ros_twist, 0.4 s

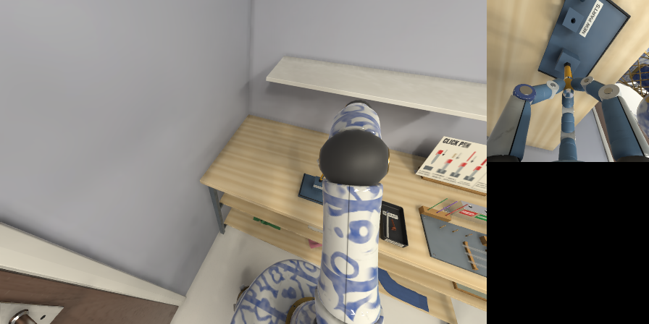R 568 64 150, -1 -1 -100, -100 3 1, 10, tips 0 -13 146, 12 6 147, -10 6 146. Base. Camera 12 184 695, 61 28 -74, 41 -91 0

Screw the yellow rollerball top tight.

twist: {linear: {x: 0.001, y: 0.001, z: 0.000}, angular: {x: 0.01, y: 0.00, z: 1.17}}
gripper: {position: 0.015}
thumb: {thumb_x: 0.000, thumb_y: -0.017, thumb_z: 0.002}
index: {index_x: 0.017, index_y: 0.011, index_z: 0.005}
middle: {middle_x: -0.016, middle_y: 0.008, middle_z: 0.004}
cmd_vel: {linear: {x: 0.000, y: 0.000}, angular: {z: 0.000}}
